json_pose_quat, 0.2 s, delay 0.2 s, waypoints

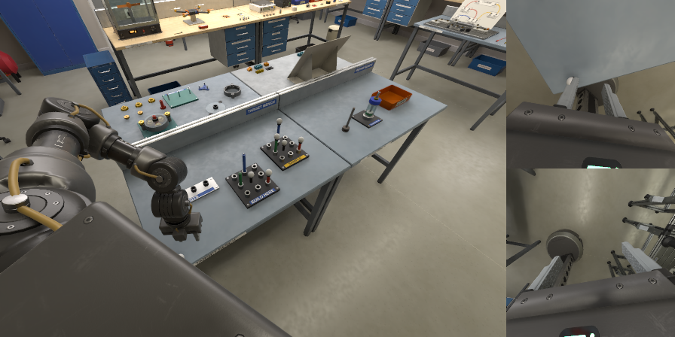R 390 -498 374, 0 0 -100, 0 -100 0, 110. L 260 376 98, 0 0 -100, 57 -82 0, 44. Base. Head 32 49. Camera 117 41 778, 56 35 -75, 52 -85 0
{"right": {"position": [0.390, -0.498, 0.374], "rotation": [0.000, 1.000, 0.000, 0.000], "gripper": 0.110}, "left": {"position": [0.260, 0.376, 0.098], "rotation": [0.001, -0.954, -0.299, -0.002], "gripper": 0.044}, "base": [0.000, 0.000, 0.000], "head": [0.551, 0.849]}

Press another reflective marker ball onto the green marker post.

{"left": {"position": [0.205, 0.389, 0.076], "rotation": [-0.002, -0.954, -0.299, 0.000]}, "base": [0.000, 0.000, -0.001], "head": [0.533, 0.849]}
